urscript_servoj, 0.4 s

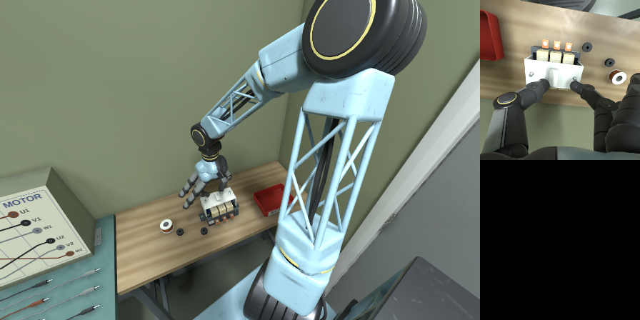R joints 68 20 65 131 -26 43 -69, 508 -83 1007, 1 2 -100, 12 99 2, 38, tips 0 -32 175, 30 124 157, 0 30 178, -30 122 160. Torso joints 488. Camera 8 153 1647, 61 -44 -66, -59 -81 0
servoj([1.1899, 0.3513, 1.1335, 2.2804, -0.4480, 0.7513, -1.1998])
rq_move(191)
set_thumb([0.000, -0.032, 0.175])
set_index([0.030, 0.124, 0.157])
set_middle([0.000, 0.030, 0.178])
set_ring([-0.030, 0.122, 0.160])
set_torso([0.488])

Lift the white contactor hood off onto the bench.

servoj([1.1712, 0.3546, 1.0849, 2.2751, -0.4593, 0.7469, -1.1442])
rq_move(190)
set_ring([-0.030, 0.125, 0.157])
